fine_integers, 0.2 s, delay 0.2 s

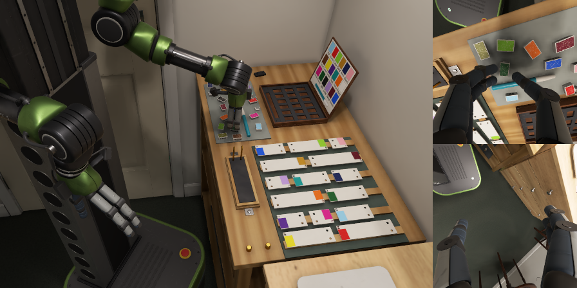R 179 -233 1044, 36 -4 -93, 93 -9 36, 126, tips 0 -75 146, 12 74 147, -12 74 147. L 259 337 866, 0 0 -100, -19 98 0, 24, tips 0 21 146, 12 -20 147, -12 -20 147. Base. Camera 536 -556 1708, -25 65 -71, 93 38 2
17905,-23292,104396,21120,19115,3536,12610,0,-7486,14558,1152,7369,14672,-1152,7369,14672,25927,33685,86602,2961,-31253,-38,2428,0,2108,14569,1151,-2030,14656,-1151,-2030,14656,0,0,0

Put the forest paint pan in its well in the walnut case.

17905,-23273,104398,21123,19121,3517,12610,0,-7483,14560,1152,7360,14675,-1152,7360,14675,25899,33498,86249,2964,-31268,-15,2435,0,2136,14576,1151,-1979,14629,-1152,-1979,14629,-2,-1,0
